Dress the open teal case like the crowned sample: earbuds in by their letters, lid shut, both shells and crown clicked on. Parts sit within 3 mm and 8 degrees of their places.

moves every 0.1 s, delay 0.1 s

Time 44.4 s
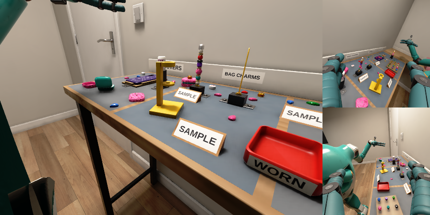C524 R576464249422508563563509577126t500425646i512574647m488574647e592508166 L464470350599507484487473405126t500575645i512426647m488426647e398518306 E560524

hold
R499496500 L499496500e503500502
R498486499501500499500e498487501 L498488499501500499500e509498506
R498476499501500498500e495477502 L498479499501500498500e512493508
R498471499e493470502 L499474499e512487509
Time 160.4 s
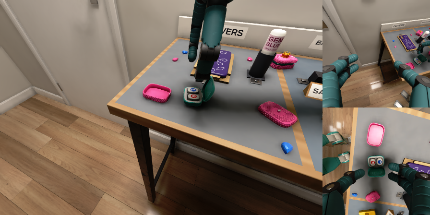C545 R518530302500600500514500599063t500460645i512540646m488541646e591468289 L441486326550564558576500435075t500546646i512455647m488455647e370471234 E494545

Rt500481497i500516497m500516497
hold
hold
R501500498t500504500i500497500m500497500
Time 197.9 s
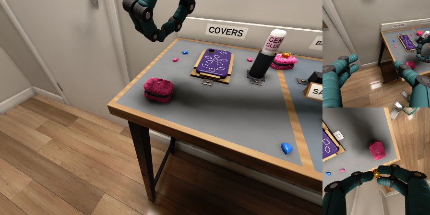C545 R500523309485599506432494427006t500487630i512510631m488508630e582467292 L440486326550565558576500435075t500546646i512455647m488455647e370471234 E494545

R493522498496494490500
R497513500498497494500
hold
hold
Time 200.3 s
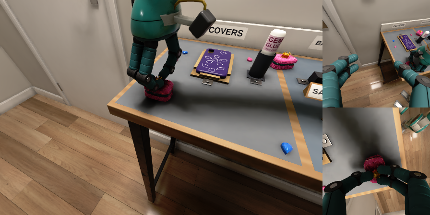C545 R501542306500600500439500421006t500486630i512510631m488508630e573474293 L441486326550564558576500435075t500546646i512455647m488455647e370471234 E494545

Rt500501499i500497498
Rt500501500i500500501
R500500500t500499500i500502500m500502500
Rt500497500i500503500m500503500
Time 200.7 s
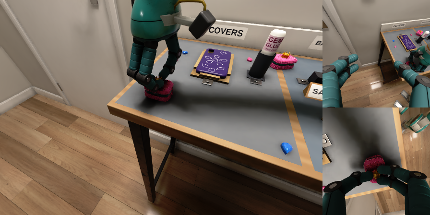C545 R501542306500600500439500421006t500486630i512510631m488508630e573474293 L441486326550564558576500435075t500546646i512455647m488455647e370471234 E494545

Rt500496500i500504500m500505500
Rt500494500i500507500m500510500
Rt500497500m500508501
hold
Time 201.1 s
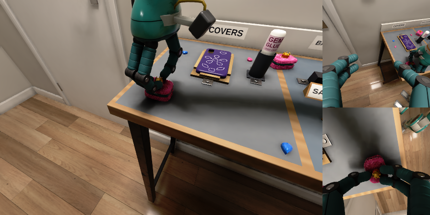C545 R501542306500600500439500421018t500481630i512516631m488515630e573474293 L441486326550564558576500435075t500546646i512455647m488455647e370471234 E494545

Rm500502500
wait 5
R500496500
R500492500
R500491500
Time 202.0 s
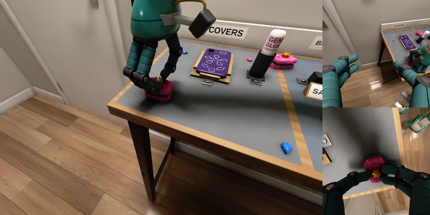C545 R501541306500600500439500421021t500480630i512518631m488518630e573474293 L441486326550564558576500435075t500546646i512455647m488455647e370471234 E494545

R500492500t500505500i500495500m500496500
R500495500t500506500m500495500
R500498500i500495499m500495500
Rt500504499i500495499m500495500
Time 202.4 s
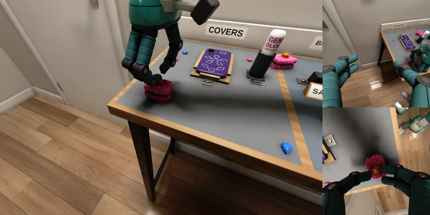C545 R501538306500600500439500421014t500484630i512515631m488516631e573472293 L441486326550564558576500435075t500546646i512455647m488455647e370471234 E494545

Ri500495500m500495500
R501501500t500503500i500495500m500495500
R501502500t500503500i500495500m500495500
R500502500t500504500i500495500m500495500
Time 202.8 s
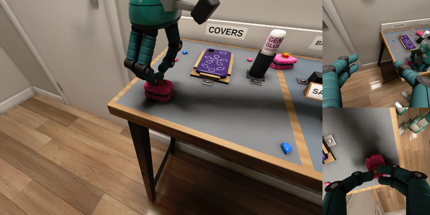C545 R501538306500600500439500421005t500488629i512510631m488510631e574472293 L441486326550564558576500435075t500546646i512455647m488455647e370471234 E494545

Rt500504500i500496500m500495500
Rt500504500i500497500m500497500
Rt500500499i500499500m500499500
Rt500502499i500498499m500498499
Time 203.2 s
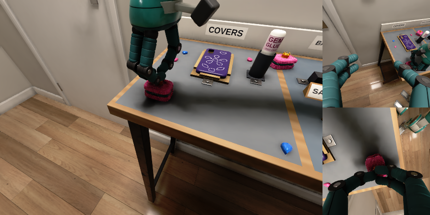C545 R501538306500600500439500421000t500493630i512505631m488505631e573473293 L441486326550564558576500435075t500546646i512455647m488455647e370471234 E494545

R500503500t500502498i500497498m500497498
R500506500i500497499
R500507500t500502499i500498499m500498499
R500507500t500501500i500499500m500499500
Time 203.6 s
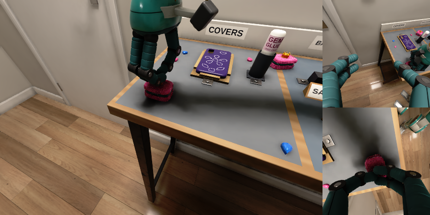C545 R501540306500600500439500421000t500494628i512503629m488503630e573473293 L441486326550564558576500435075t500546646i512455647m488455647e370471234 E494545

R500510500i500499500
R500512500
R501513499
R501514499
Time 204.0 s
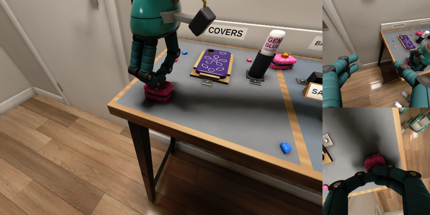C545 R500541306500600501439500421000t500494627i512503628m488503630e573474293 L441486326550564558576500435075t500546646i512455647m488455647e370471234 E494545

R501515499
R501516499
R501517499
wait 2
R500504500t500500502i500501503m500501500
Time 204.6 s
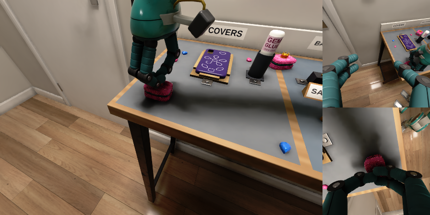C545 R503539310499600501439501421000t500493626i512502626m488503629e576473297 L444485330550565558576499435075t500546646i512455647m488455647e373469239 E494545

R501505499t500493504i500509505m500509502
R501502499t500486504i500517504m500516502
R501496499t500483505i500517503m500516501
R501488500t500483504i500520503m500513500
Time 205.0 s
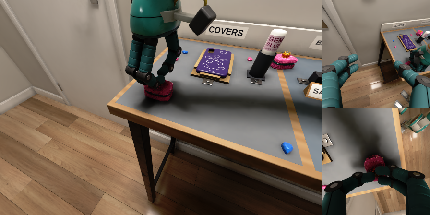C545 R500540306500600500439500420008t500487627i512511629m488513631e573474293 L441486326550564558576500435075t500546646i512455647m488455647e370471234 E494545

R501482500t500494503i500505501m500502500
R501477498t500494500i500507500m500507500
R502475495501500501500t500489501i500513503m500514503
R504471492507500505500t500486507i500516508m500517508
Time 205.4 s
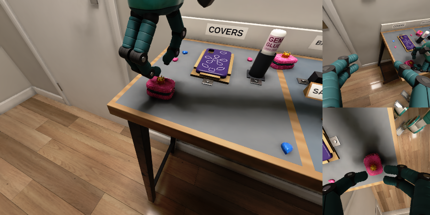C545 R501532305500600501439500421031t500474630i512523631m488522631e574470293 L441485326550564558576500435075t500546646i512455647m488455647e370471234 E494545

R507468491514500509500m500513507
R506472491517500512500t500495504
R505479493517500511500
R503487496513500509500
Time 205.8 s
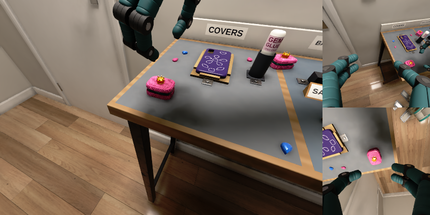C545 R503520302486597521439508421059t500462637i512538638m488537638e584464292 L441486326550564558576500435075t500546646i512455647m488455647e370471234 E494545

R501492497509500506500
R501497498504500503500
Rt500499500
R500500500500500500500
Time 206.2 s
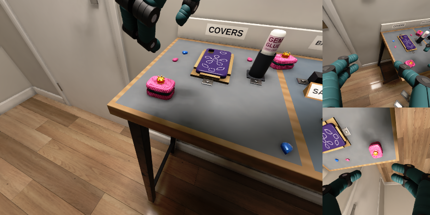C545 R504516301479592532438513423059t500462637i512538639m488538638e590463290 L441486326550564558576500435075t500546646i512455647m488455647e370471234 E494545

hold
R499501501499500499500t500502498i500496494m500496494
R498503504495500497500t500512492i500488492m500488492
R497506507491500494500t500512493i500488494m500488494
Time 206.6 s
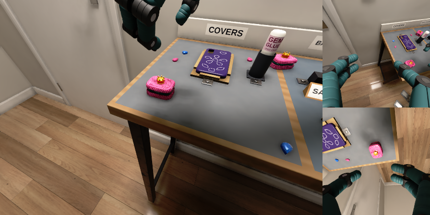C545 R503516302480593531438512423055t500462636i512535635m488535635e590463290 L441486326550564558576500435075t500546646i512455647m488455647e370471234 E494545

R496510509487500491500i500490497m500490497
R495514510484500490500i500494499
R495520510483500489500t500502500i500494500m500495500
R496526509485500490500t500502500i500496500m500496500
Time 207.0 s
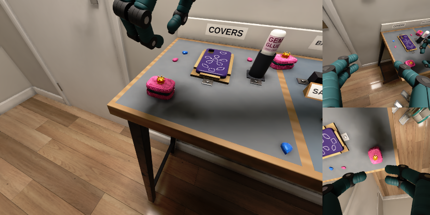C545 R502521305492599512439505421033t500473629i512523631m488523631e582463292 L441486326550564558576500435075t500546646i512455647m488455647e370471234 E494545

R497529506491500494500t500505500i500500499m500501500
R499528503t500506499i500500499m500500499
R500522502t500503500i500499500m500499500
R500515501500500500500t500499500i500498500m500498500
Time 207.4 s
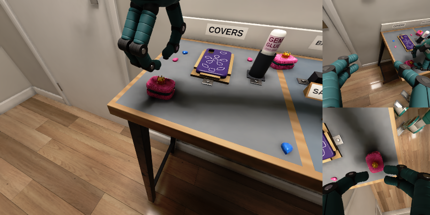C545 R501533307500600500439500421026t500478629i512521630m488522630e574469293 L441486326550564558576500435075t500546646i512455647m488455647e370471234 E494545

R499508500t500501499i500496499m500496499
Rt500501500i500499500m500499500
Ri500501500
hold
R501500500
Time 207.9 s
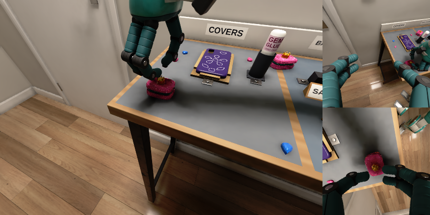C545 R501536307500600500439500420023t500479629i512519630m488519630e573471293 L441486326550564558576500435075t500546646i512455647m488455647e370471234 E494545

R501502500
R502505500
R502507500
R502507501
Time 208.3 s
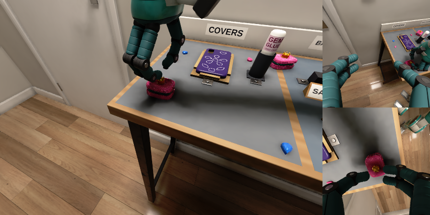C545 R501537307500600500439500421024t500479629i512520630m488519630e574472293 L440486326550564558576500435075t500546646i512455647m488455647e370471234 E494545

R501507501
R500507500
R500507500
R500506500
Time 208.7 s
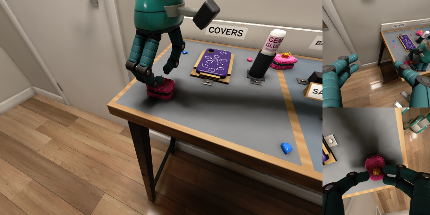C545 R502540307500600500439500421024t500479629i512520630m488519630e574474293 L441486326550564558576500435075t500546646i512455647m488455647e370471234 E494545

R500504500
R500503500
hold
hold
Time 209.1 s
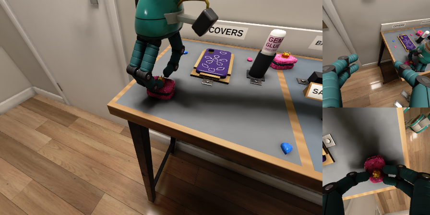C545 R502542307500600500439500421024t500479629i512520630m488519630e574475293 L441486326550564558576500435075t500546646i512455647m488455647e370471234 E494545

Rt500504500i500496500m500496500
Rt500505500i500495500m500495500
hold
Rt500503500i500495500m500495500
Rt500503500i500495500m500495500
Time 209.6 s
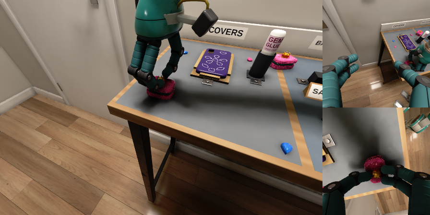C545 R502542307500600500439500421015t500483629i512516630m488515630e574475293 L441486326550564558576500435075t500546646i512455647m488455647e370471234 E494545

Rt500503500i500495500m500495500
Rt500503500i500495500m500495500
Rt500499500i500495500m500500501
Ri500495500m500501500
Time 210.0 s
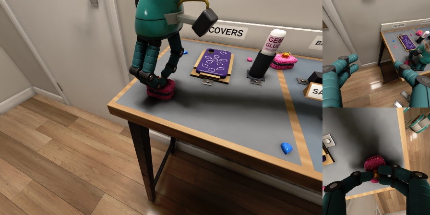C545 R502542307500600500439500421008t500486630i512511630m488511631e574475293 L441486326550564558576500435075t500546646i512455647m488455647e370471234 E494545

Rt500501499i500500499m500499499
Rt500504498i500500499m500497498
Rt500503499i500501499
hold
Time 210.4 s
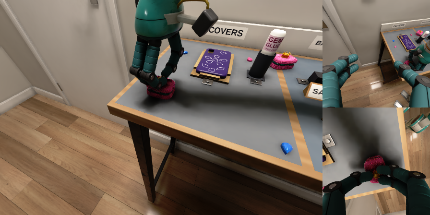C545 R502542307500600500439500421007t500486629i512509630m488511631e574475293 L441486326550564558576500435075t500546646i512455647m488455647e370471234 E494545

Ri500499499m500497499
hold
hold
R500499500
R500498500
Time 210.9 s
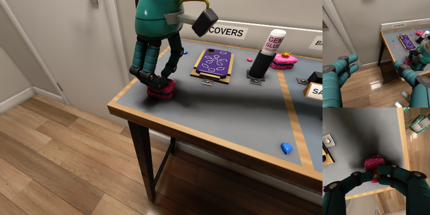C545 R502542307500600500439500421007t500486629i512509630m488511631e574475293 L441486326550564558576500435075t500546646i512455647m488455647e370471234 E494545

R500496500
R500495500
hold
R500498500
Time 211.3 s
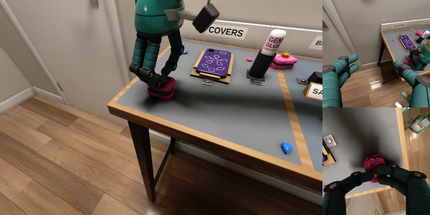C545 R502540307500600500439500421006t500486629i512509630m488510631e574474293 L441486326550564558576500435075t500546646i512455647m488455647e370471234 E494545

hold
hold
hold
R500499500500498500500
R500498500500496500500
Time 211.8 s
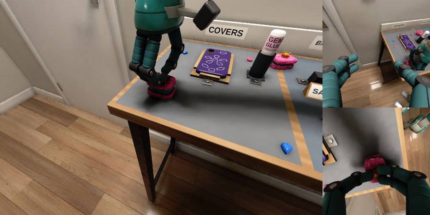C545 R502540307500600500439500421006t500486629i512509630m488510631e574474293 L441486326550564558576500435075t500546646i512455647m488455647e370471234 E494545

R500497500500496500500
R500497500500496500500
R500499500500496500500
R500501500
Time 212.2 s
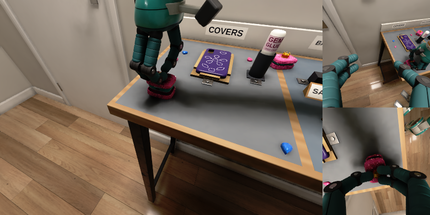C545 R502539307500600500444500417006t500486629i512509630m488510631e574473293 L441486326550564558576500435075t500546646i512455647m488455647e370471234 E494545

R500503500
R500504500
R500505500
R500504500
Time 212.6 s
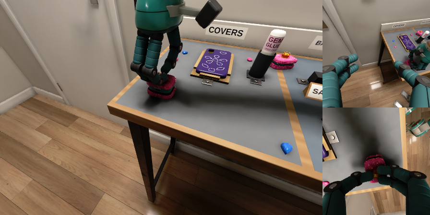C545 R502540307500600500446500416006t500486629i512509630m488510631e574474293 L441486326550564558576500435075t500546646i512455647m488455647e370471234 E494545

R500504500
R500504500
hold
hold
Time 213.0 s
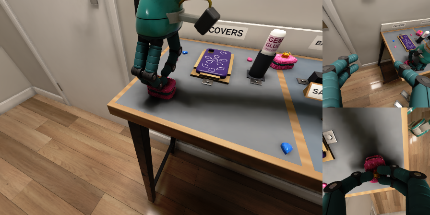C545 R502542307500600500446500416006t500486629i512509630m488510631e574474293 L441486326550564558576500435075t500546646i512455647m488455647e370471234 E494545

Ri500499500
Rt500501500m500499500
Rt500499500i500501500m500501500
Rt500498500i500503500m500503500
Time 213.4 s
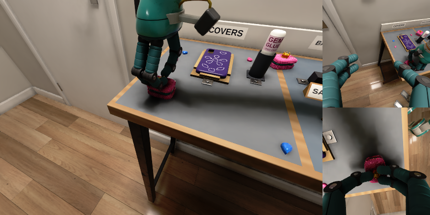C545 R502542307500600500446500416007t500486629i512509630m488510631e574475293 L441486326550564558576500435075t500546646i512455647m488455647e370471234 E494545

Rt500496500i500504500m500504500
Rt500495500i500505500m500505500
Ri500506500m500506500
hold
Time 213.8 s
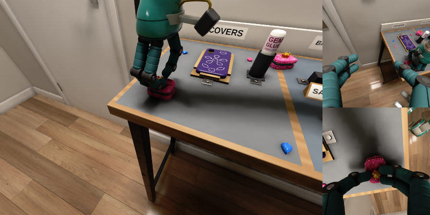C545 R502542307500600500446500416016t500482629i512514630m488515631e574475293 L441486326550564558576500435075t500546646i512455647m488455647e370471234 E494545

Ri500504501
hold
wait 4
R500496500
R500492500
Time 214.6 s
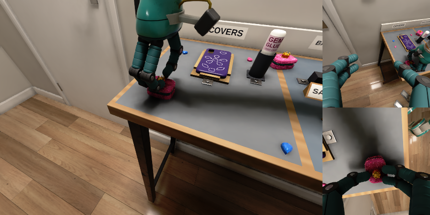C545 R502542307500600500446500416021t500480629i512518631m488518631e574475293 L441486326550564558576500435075t500546646i512455647m488455647e370471234 E494545

R500491500
R500492500501500500500t500506500i500496500m500495500
R500494500i500495500
R499497501t500505500i500495500m500495500
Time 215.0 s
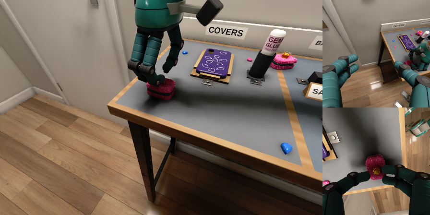C545 R502538307500600500445500416019t500481629i512518631m488518631e574473293 L441486326550564558576500435075t500546646i512455647m488455647e370471234 E494545

Rt500503500i500495500m500495500
R500501500t500503500i500495500m500495500
R500503500t500503500i500495500m500495500
R500503500t500504500i500495500m500494500
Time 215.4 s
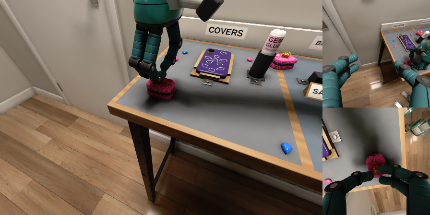C545 R502538308500600501445501416007t500487630i512511631m488511631e574472293 L440486326550564558576500435075t500546646i512455647m488455647e370471234 E494545

R500502500t500504500i500495500m500494500
Rt500504500i500496500
Rt500504500
Rt500501499i500498499m500498499
